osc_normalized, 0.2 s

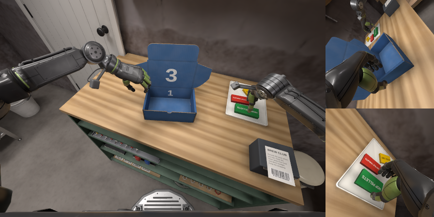R 513 -414 64, -8 -19 -98, 92 -38 -1, 58, tips 15 10 125, 21 83 125, 4 83 126, -12 85 122, -28 86 109. L 534 102 140, 24 -11 -97, 9 99 -9, 40, tips 14 -19 124, 21 -74 125, 4 -74 125, -13 -75 122, -27 -77 109. Base. Head 0 52. Camera 99 -1 559, 62 0 -79, 0 -100 0

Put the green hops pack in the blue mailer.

[0.000, -0.002, -0.008, 0.000, 0.000, 0.000, -0.21, 0.000, 0.000, 0.000, 0.000, 0.000, 0.000, 0.000, 0.000, 0.000, 0.000, 0.000, 0.000, 0.000, 0.000, 0.000, 0.000, 0.000, 0.000, 0.000, 0.000, 0.000, 0.18, 0.000, 0.000, 0.000, 0.000, 0.000, 0.000, 0.000, 0.000, 0.000, 0.000, 0.000, 0.000, 0.000, 0.000, 0.000, 0.000, 0.000, 0.000, 0.000, 0.000]
